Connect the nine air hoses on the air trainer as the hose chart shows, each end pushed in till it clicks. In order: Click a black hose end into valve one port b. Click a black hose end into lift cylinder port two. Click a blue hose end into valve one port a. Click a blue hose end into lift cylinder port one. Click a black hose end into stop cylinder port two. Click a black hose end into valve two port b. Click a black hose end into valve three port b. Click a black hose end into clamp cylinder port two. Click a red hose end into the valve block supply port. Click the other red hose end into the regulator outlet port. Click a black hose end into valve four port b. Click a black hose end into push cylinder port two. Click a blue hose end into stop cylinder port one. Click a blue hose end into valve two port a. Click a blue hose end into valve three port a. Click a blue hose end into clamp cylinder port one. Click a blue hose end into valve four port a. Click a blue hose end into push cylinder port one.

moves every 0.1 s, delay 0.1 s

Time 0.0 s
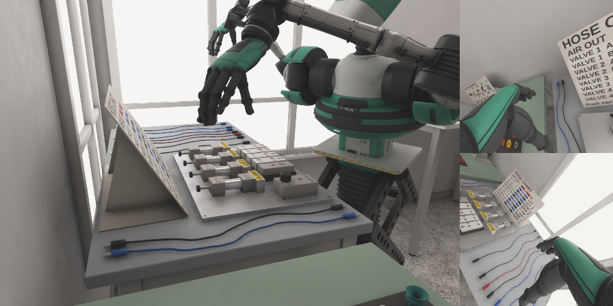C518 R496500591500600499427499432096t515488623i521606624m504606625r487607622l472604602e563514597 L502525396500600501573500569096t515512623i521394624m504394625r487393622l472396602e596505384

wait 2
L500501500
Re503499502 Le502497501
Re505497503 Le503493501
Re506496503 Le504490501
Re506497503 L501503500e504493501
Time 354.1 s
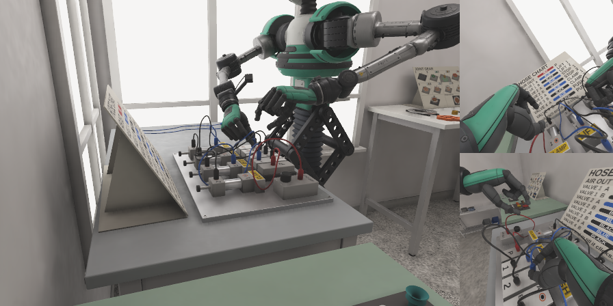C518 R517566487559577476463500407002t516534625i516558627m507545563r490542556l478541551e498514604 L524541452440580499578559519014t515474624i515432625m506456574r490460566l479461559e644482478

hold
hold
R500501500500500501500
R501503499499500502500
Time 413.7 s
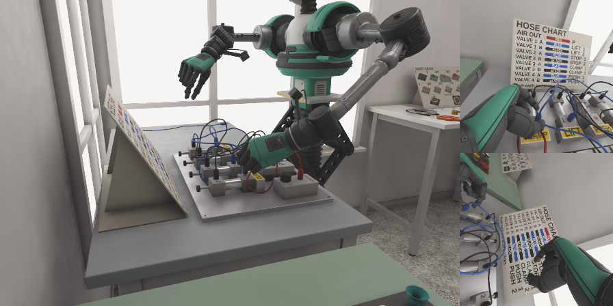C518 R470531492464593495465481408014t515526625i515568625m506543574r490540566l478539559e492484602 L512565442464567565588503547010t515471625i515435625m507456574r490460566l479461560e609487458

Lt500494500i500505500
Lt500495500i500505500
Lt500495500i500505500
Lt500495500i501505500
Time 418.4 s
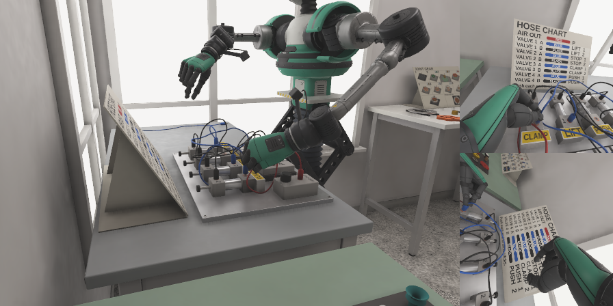C518 R470530493464593495465481408014t515526625i515568625m506543574r490540566l478539559e492484602 L513565442463566565588503547000t516458626i517448626m507455563r490457556l478458551e609488458

L502511501
L502513500
L501514500
L501514500
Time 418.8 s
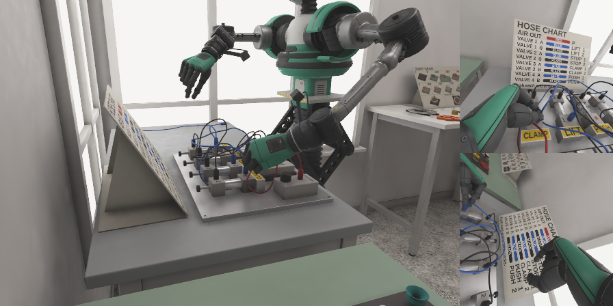C518 R470530493464593495465481408014t515526625i515568625m506543574r490540566l478539559e492484602 L513566442462566565588504547000t516458626i517449626m507455563r490457556l478458551e608488458

L502515500
hold
hold
hold
L499515500
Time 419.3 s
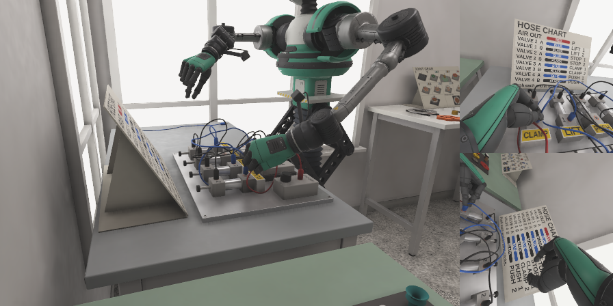C518 R470530493464593494465481408014t515526625i515568625m506543574r490540566l478539559e492484602 L513566442462566565588504547000t517458626i517449626m507455563r490457556l478458551e608488458

L498515500
L498515500
L498512500
L500512501
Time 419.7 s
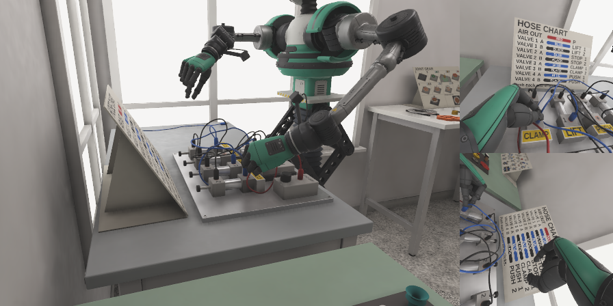C518 R470530493464593495465481408014t515526625i515568625m506543574r490540566l478539559e492484602 L512567442463566565588503547000t517458626i517449626m507455563r490457556l478458551e607489458

L501513501
hold
L501514501
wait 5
L500506501t502469486i505528485m500500501r500500501
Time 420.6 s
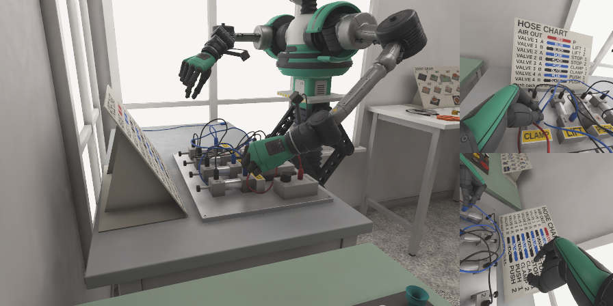C518 R470530493464593495465481408014t515526625i515568625m506543574r490540566l478539559e492484602 L512567442462566565588504547000t517458626i517449626m507455563r490457556l478458551e607489458

L500500501t500487494i502511494m500501505r500502503l501502502
L500499501t499509498i499492499m500501509r500501505l500501504
L500499500t499516499i498485500m500499507r500501505l500502505
L502493496t498519499i497484500m500500506r500501504l500501504
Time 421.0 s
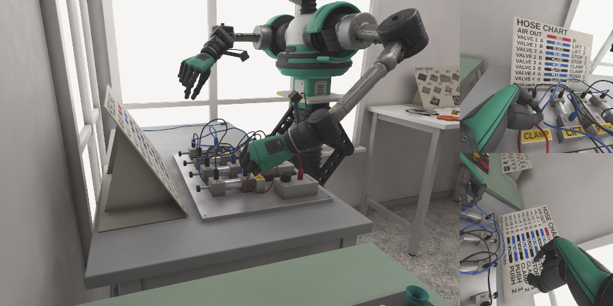C518 R469531492464593495465482408014t515526625i515568625m506543574r490540566l478539559e492484602 L512567442464567565588502547000t516464624i517441625m507456570r490459561l478460555e608488458

L505486492i498489500m500500502r500500502l500500502
L511476488t499504500i499497500m500500502r500500502l501500502
L515468489500499500500t500499500i500501500m500501501r500500502
L520461497501496503500r500500502l501500502e534485510
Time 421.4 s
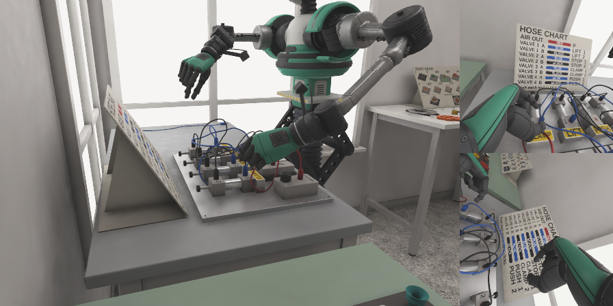C518 R469531492464593495465481408014t515526625i515568625m506543574r490540566l478539559e492484602 L516558438463567564588503548016t515475624i515432625m507456573r490459564l479461558e613485459

L522458510503493506500r500500502l500500502e543484517
L520462526504489508500
L515468539505488509500r500501501
L507476548505489508500
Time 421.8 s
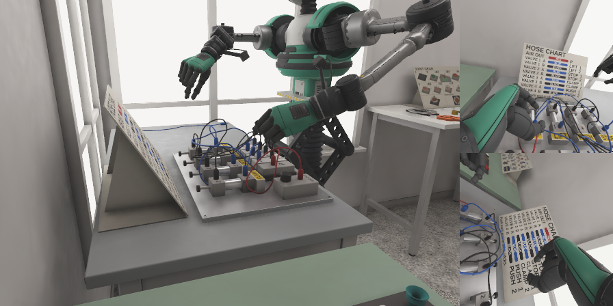C518 R470530492464593495465481408014t515526625i515568625m506543574r490540566l478539559e492484602 L524542447448560561580509560014t515474624i515432625m507457574r490459566l478461560e632478468

L499482551505491505500
L492487552504494501500
L488490551504497498500
L483492550503501494500
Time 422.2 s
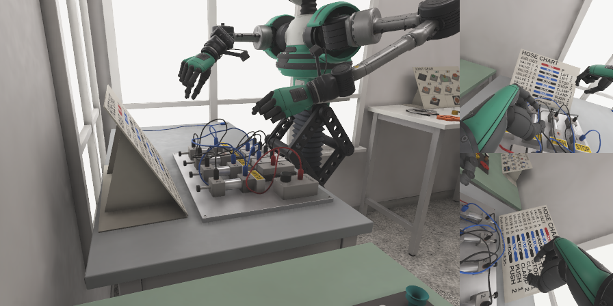C518 R470531492464593495465481408014t515526625i515568625m506543574r490540566l478539559e492484602 L521535468440555558573507568014t515474624i515432625m507457574r490460566l478461560e640475475

L479494547501503491500
L479497538500505490500
L482499527500506490500
L483499521500506491500
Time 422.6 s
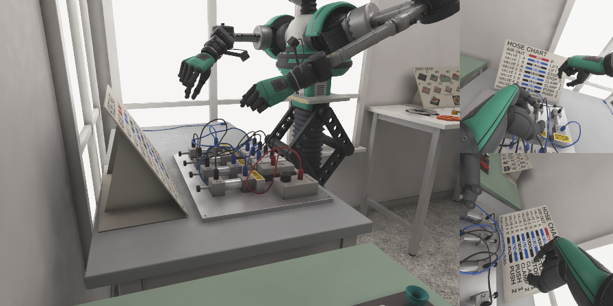C518 R469531492464593495465481408014t515526625i515568625m506543574r490540566l478539559e492484602 L514534484452562562577496564014t515474624i515432625m507457574r490460566l478461560e629463469

L483499521500506491500
L484499518499506490500
L484500514498507488500
L484500513498508488500
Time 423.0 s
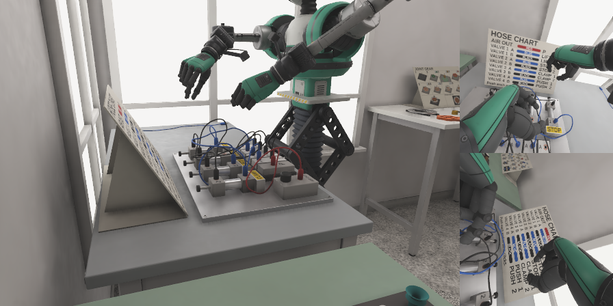C518 R470531492464593495465481408014t515526625i515568625m506543574r490540566l478539559e492484602 L508535491467569565581485557014t515474624i515432625m507457574r490460566l478461560e610448468

L485501512499508489500
L490500507499507490500
L495500503499505493500
L498499501
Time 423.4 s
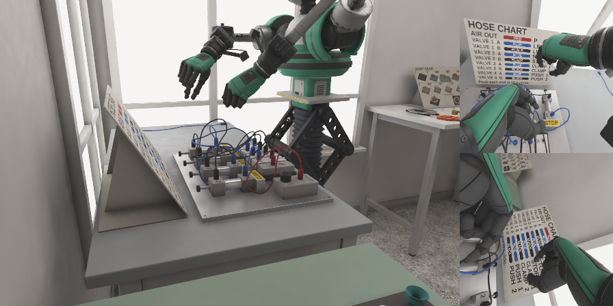C518 R469531492464593495465481408014t515526625i515568625m506543574r490540566l478539559e492484602 L504536495484573566583474549014t515474624i515432625m507457574r490460566l478461560e593437473

hold
L501499500
hold
B500501500
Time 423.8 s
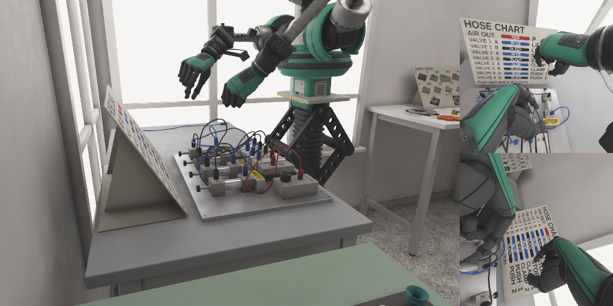C518 R470531492464593495465481408014t515526625i515568625m506543574r490540566l478539559e492484602 L504535495485573566583474549014t515474624i515432625m507457574r490460566l478461560e593436473

B498506500
B496514500
B494522500
B493528500
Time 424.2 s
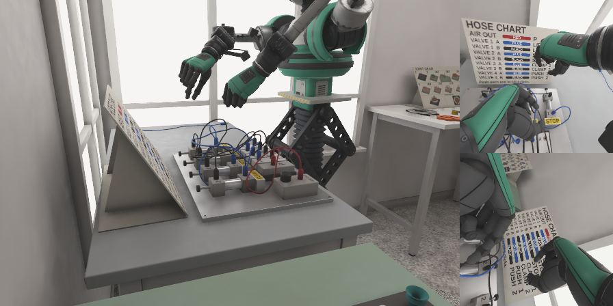C518 R472530489464593494465481408014t515526625i515568625m506543574r490540566l478539559e495484597 L506535491485574566583474549014t515474624i515432625m507457574r490460566l478461560e596436469

B491534500
B490539499
B489542499
B489544500
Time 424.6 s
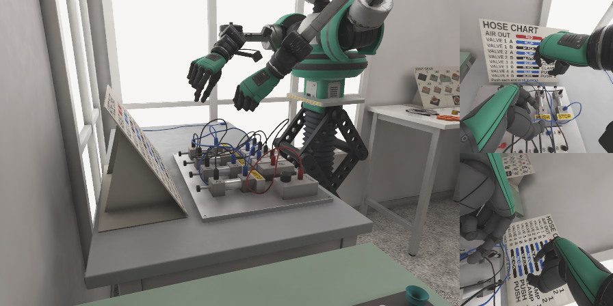C518 R481531475464593495465481408014t515526625i515568625m506543574r490540566l478539559e503484584 L515535477485573566583474548014t515474624i515432625m507457574r490460566l478461560e604436455

B488546500
B488546500
B489544499
B490541500
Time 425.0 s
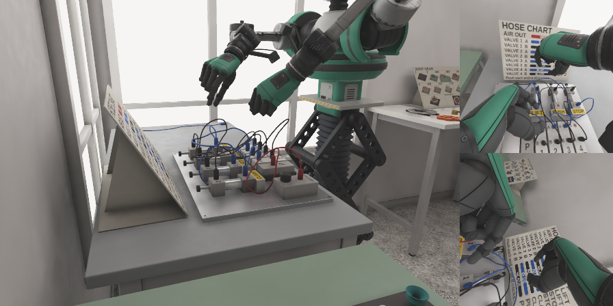C518 R492531458464593495465481408014t515526625i515568625m506543574r490540566l478539559e514484568 L526535460485573566583474548014t515474624i515432625m507457574r490460566l478461560e614436439

B491537500
B492531500
B493524499
B495517500
